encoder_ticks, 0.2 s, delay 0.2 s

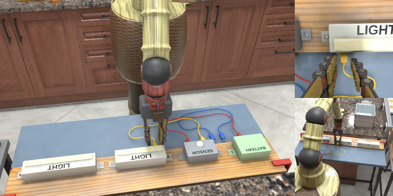R joints 6 35 36 75 0 34 -9, 652 -69 57, 0 0 -100, 4 -100 0, 28. Torso joints 372. Base. Camera 1277 -179 777, -75 10 -65, 14 99 0
2122,2449,2456,2900,2052,2432,1947,28,372,0,0,2048

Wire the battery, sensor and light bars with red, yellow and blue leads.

2047,2397,2464,2944,2051,2431,2000,28,372,0,0,2048
